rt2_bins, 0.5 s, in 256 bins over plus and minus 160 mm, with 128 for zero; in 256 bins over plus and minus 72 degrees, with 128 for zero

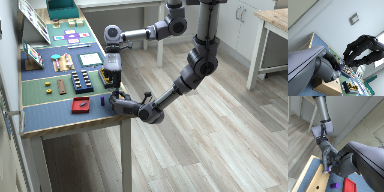R 298 -82 124, 2 2 -100, 12 99 3, 4, tips 15 37 124, 21 55 126, 5 56 125, -12 42 56, -28 39 51. L 299 -78 75, 14 -99 0, -99 -14 0, 10, tips 15 -35 124, 21 -59 125, 5 -59 125, -12 -43 55, -28 -40 51. Base. Camera 444 1184 854, -18 -83 -53, -98 21 1

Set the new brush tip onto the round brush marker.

0 129 128 127 126 130 46 255 128 128 128 128 128 128 128 128 128 128 128 128 128 128 128 128 128 128 128 128 128 255 128 128 128 128 128 128 128 128 128 128 128 128 128 128 128 128 128 128
